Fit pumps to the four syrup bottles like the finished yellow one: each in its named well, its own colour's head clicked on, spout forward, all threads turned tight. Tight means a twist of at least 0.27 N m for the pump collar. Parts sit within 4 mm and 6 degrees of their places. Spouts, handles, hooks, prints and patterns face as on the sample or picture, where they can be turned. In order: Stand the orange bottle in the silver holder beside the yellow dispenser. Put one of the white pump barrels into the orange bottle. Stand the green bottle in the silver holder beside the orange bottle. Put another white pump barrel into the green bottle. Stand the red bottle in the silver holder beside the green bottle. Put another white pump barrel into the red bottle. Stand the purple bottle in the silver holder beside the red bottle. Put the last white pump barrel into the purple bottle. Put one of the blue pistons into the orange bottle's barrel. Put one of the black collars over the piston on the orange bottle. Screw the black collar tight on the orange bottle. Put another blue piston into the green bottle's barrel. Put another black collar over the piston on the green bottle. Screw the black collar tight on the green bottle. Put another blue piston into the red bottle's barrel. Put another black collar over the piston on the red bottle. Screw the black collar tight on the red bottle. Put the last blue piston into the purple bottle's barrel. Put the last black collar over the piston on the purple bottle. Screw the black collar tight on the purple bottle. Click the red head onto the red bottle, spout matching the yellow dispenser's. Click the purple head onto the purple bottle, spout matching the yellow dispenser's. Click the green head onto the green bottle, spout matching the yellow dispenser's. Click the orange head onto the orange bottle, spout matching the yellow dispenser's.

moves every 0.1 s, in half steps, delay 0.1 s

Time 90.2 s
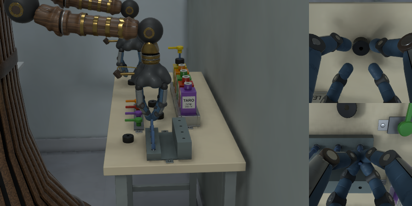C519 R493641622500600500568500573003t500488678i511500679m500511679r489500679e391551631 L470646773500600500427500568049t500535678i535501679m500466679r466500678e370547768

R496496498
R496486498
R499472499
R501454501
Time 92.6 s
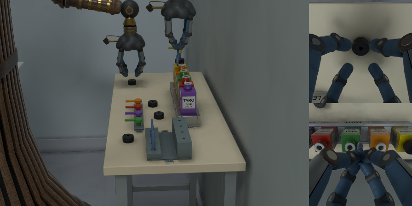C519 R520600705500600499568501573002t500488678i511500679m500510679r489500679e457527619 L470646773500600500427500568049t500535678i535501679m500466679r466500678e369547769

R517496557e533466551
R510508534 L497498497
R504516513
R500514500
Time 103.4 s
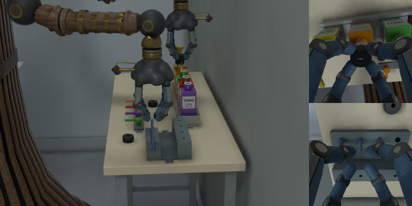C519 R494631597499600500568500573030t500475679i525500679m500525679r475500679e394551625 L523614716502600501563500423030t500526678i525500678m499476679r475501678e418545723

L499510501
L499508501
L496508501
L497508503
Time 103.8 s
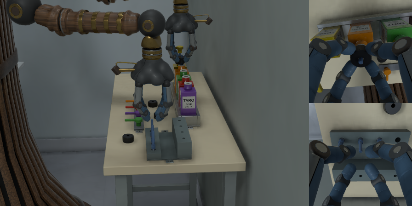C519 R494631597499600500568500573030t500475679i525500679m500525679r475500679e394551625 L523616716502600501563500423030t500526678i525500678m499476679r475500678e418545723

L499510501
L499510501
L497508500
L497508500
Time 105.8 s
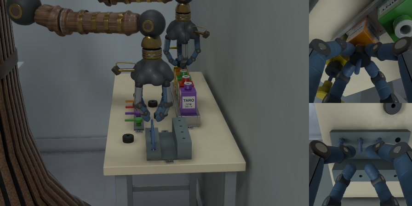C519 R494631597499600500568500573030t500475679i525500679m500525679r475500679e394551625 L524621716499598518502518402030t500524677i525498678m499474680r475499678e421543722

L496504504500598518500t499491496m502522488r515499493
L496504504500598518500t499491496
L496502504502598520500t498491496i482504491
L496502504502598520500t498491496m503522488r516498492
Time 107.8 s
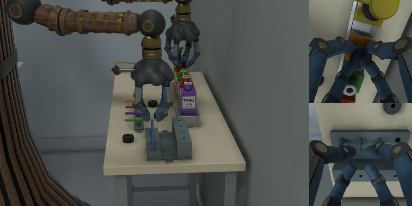C519 R494631597499600500568500573030t500475679i525500679m500525679r475500679e394551625 L524621715499598518554485583030t500527679i526501679m501477677r476500678e424543732

L497504506502594520500t498486493i481501490r512498495
L497504506501564513500t498486492m500517492
L497502506501526504500t498487493i480500489r511499496
Lt498487493
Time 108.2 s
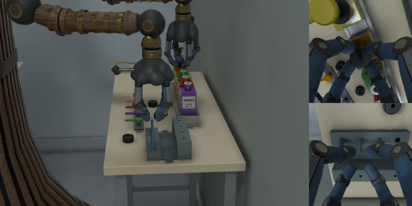C519 R494631597499600500568500573030t500475679i525500679m500525679r475500679e394551625 L523621716499598518594495534030t500526679i527501679m501476678r476500677e424543734

Lt498487493
Lt499489495i483500491m500515493r509500497
Lt499495498i493500497m500506498r504500499
Lt500501500i501500500m500499500r499500500
L496500504i501500500
Lt500502500i501500500m500498500r498500500
L498498504t500502499i502500499r498500500
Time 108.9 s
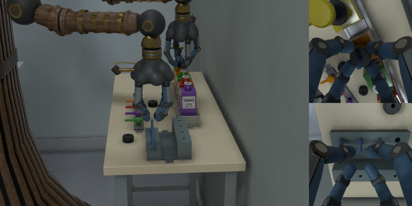C519 R494631597499600500568500573030t500475679i525500679m500525679r475500679e394551625 L523621716499598518595495532034t500528679i528500680m501474679r475500677e424543734

L497496503503498500500t500504499i503500499m500497499r496500500
L497496503503468494500t500502499m500497499
L499494501501430486500t500501500r497500500
L497494500501410483500r498501500
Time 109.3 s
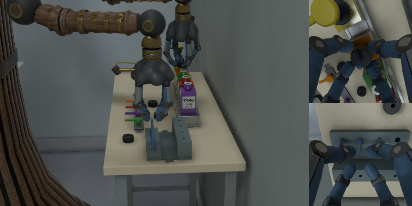C519 R494631597499600500568500573030t500475679i525500679m500525679r475500679e394551625 L523621716499598519591493541039t500531678i531500679m501472678r471499677e424543733

L497494500501406483500i502500500m500498500r499501500
L499492501502406482500t500501501i501500500m500498501r499501501
L499494501502406482500
L497498500502408482500m499498501e501500483
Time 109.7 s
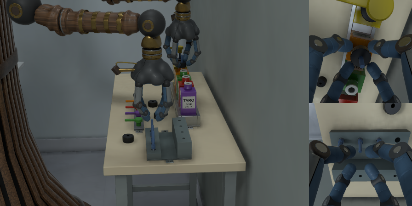C519 R494631597499600500568500573030t500475679i525500679m500525679r475500679e394551625 L523619716499598519541483590042t500531678i532500679m501470678r469500677e424543732

L497500500502408482500r499500501
L497500500501406480500
L499498501501406480500
L497498503502406482500
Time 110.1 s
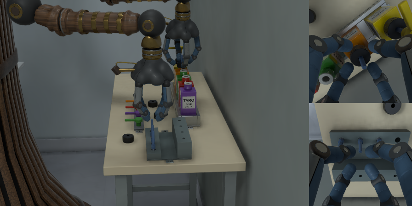C519 R494631597499600500568500573030t500475679i525500679m500525679r475500679e394551625 L523619716499598519461482590044t500532679i532500679m500468679r468500679e422544729

L499498501501406483500
L499500501500408482500
L499500501501408480500
L497498500502406482500
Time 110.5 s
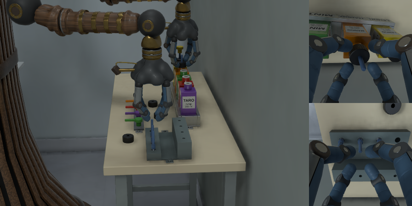C519 R494631597499600500568500573030t500475679i525500679m500525679r475500679e394551625 L523619716499598519414489550044t500532679i532500679m500468679r468500679e422544727

L497498500502406482500
L497498503501408480500
L497500503501408480500
L499500501501406480500
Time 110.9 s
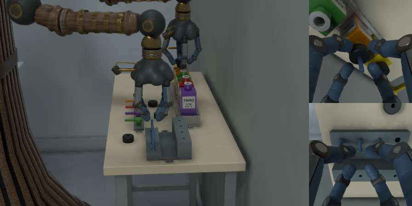C519 R494631597499600500568500573030t500475679i525500679m500525679r475500679e394551625 L523619716499598520404505472044t500532679i532500679m500468679r468500679e422544725

L499498501502406482500
L497498503502408482500
L497498500501408480500
L497498500501406480500
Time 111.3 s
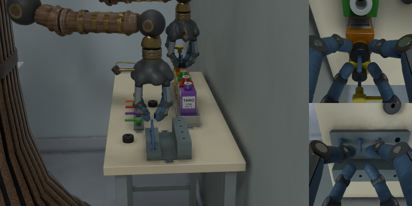C519 R494631597499600500568500573030t500475679i525500679m500525679r475500679e394551625 L523620716499598520440515422044t500532679i532500679m500468679r468500679e422543723

L497498500501406480500
L497502503501408480500e502496482
L499504501501408480500
L497506500501406480500
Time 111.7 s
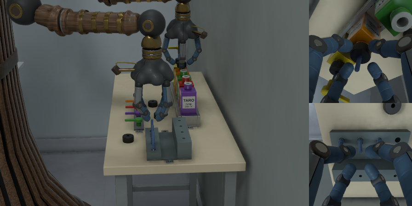C519 R494631597499600500568500573030t500475679i525500679m500525679r475500679e394551625 L523620716499598520509520402044t500532679i532500679m500468679r468500679e421543721

L497508503504406480500
L497510503502414482500
L499506501501448489500
L499502501502482496500
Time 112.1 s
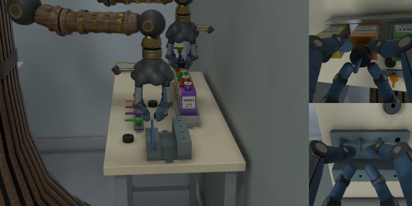C519 R494631597499600500568500573030t500475679i525500679m500525679r475500679e394551625 L523622716499598520572515432044t500532679i532500679m500468679r468500679e421542718

hold
hold
L497494500496502498500t500497500i497500500m500503500r503500500
L497492500t500495500i495500500m500505500r505500500
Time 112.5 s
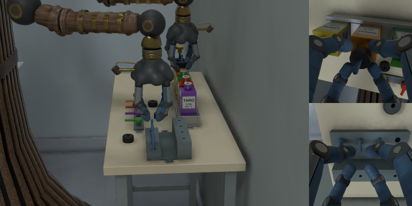C519 R494631597499600500568500573030t500475679i525500679m500525679r475500679e394551625 L523622716499598521577514438044t500532679i532500679m500468679r468500679e421542718

L496494501497502500500t500495500i495500500m500505500r505500500
Lt500495500i494500500m500505500r505500500
L499500501t500499500i499500500m500505500r505500500
L499500501499506501500m500506500r505500500
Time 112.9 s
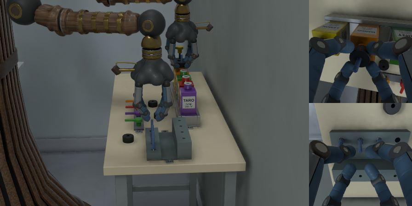C519 R494631597499600500568500573030t500475679i525500679m500525679r475500679e394551625 L523621716499598519576513437035t500527679i528500680m500472679r473500679e420543718

L499500501498540507500t500497499i496500499m500503499r502500499
L499500501499576514500t500492497i489500496m500508496r508500496
L497500503499592517500t500488495i482500492m501514492r514499493
L497500503499594517500t500486493i480501490m501519489r518499490
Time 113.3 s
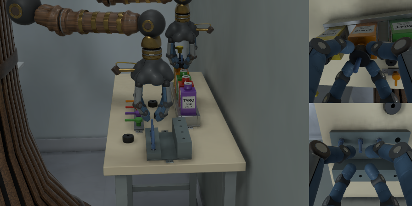C519 R494631597499600500568500573030t500475679i525500679m500525679r475500679e394551625 L523621716499598518554516417033t500526679i527499680m499474680r474501679e421543719

L496500501499594517500r518498490
L496500501500594518500t500488494i483503491m503518490
L497498503500594518500
L497498503499594520500i484504492m504519490
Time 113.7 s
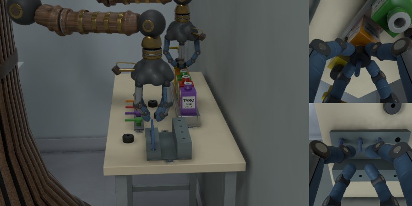C519 R494631597499600500568500573030t500475679i525500679m500525679r475500679e394551625 L523622716500598519475518405031t500525679i525498678m498474679r475501679e421544723

L497498503499594520500
L497498503500594518500i485505493r519497489
L496498501500596518500
L496498501500596518500i487505495r520496489
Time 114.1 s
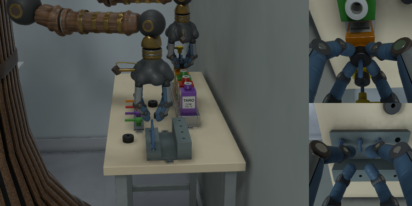C519 R494631597499600500568500573030t500475679i525500679m500525679r475500679e394551625 L523622716500598518422512439031t500525679i524498677m498475679r474501680e421544725

L497498503502594520500
L497498503502594520500m505517491r521496488
L497498503502594520500
L497498503503594519500
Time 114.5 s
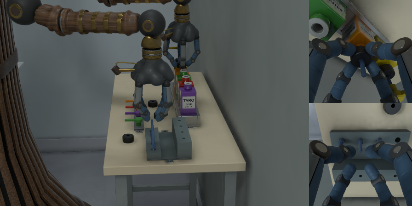C519 R494631597499600500568500573030t500475679i525500679m500525679r475500679e394551625 L523622715501599517400500507030t500526679i524500677m498476678r474501680e421544727

L496498504503594519500t499486493i488504496m505515493r521495488
L496498504503594519500
L497498503503594519500
L498500504503594519500t499485492i487503495m504513495
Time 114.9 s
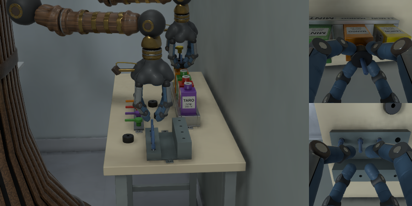C519 R494631597499600500568500573030t500475679i525500679m500525679r475500679e394551625 L523622715501599517430488571030t500527680i525501678m499477677r474501679e421544729

L498500504503594519500
L498498504503594519500e511496498
L498500504505594517500t499485492i485501494m501511496r519497490
L499500501503594516500t499484491i484500493r518498490
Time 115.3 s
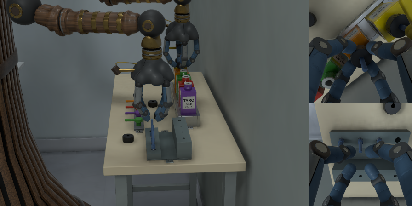C519 R494631597499600500568500573030t500475679i525500679m500525679r475500679e394551625 L523622716500599517497483599030t500527680i526503679m502477676r476500678e422544730

L498498504503594516500
L498498504502594517500t499484491i482500492m498511496r517498491
L500500503502594517500
L500500503503594516500
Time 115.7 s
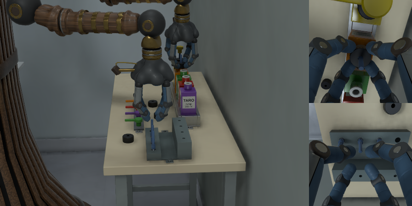C519 R494631597499600500568500573030t500475679i525500679m500525679r475500679e394551625 L523622715499599517564488576030t500527680i527502680m502476677r477500677e423544732

L498498504502576511500i481500490r516500491
L498498504503540506500
hold
hold
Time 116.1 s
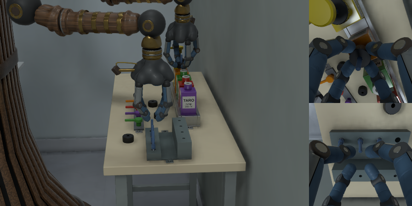C519 R494631597499600500568500573030t500475679i525500679m500525679r475500679e394551625 L523622716499598518595495531031t500526679i527502680m502476678r476500677e424544733

Lt500488494i485501492m498511496r513501494
L499496501t500495498i494500498m499504499r505500498
Lt500501500i501500500m500499500r499500500
L498494504t500501500i501500500m500499500
L497494503t500501500i502500500m500498500r499500500
L499494501500492497500t500502499i502500499m500498499r499500499
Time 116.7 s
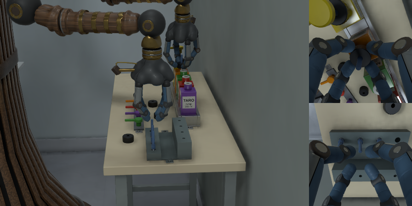C519 R494631597499600500568500573030t500475679i525500679m500525679r475500679e394551625 L523622716499598518595495532034t500528680i529502681m501474678r474500678e424544733

L499494501500460492500t500505499i505500499m500495500r496500500
L499492501501424486500t500504499i504499499m499495500r494500500
L497492500501408483500i503499499m499496501r493500501
L497492500502408482500i500499499r496500501
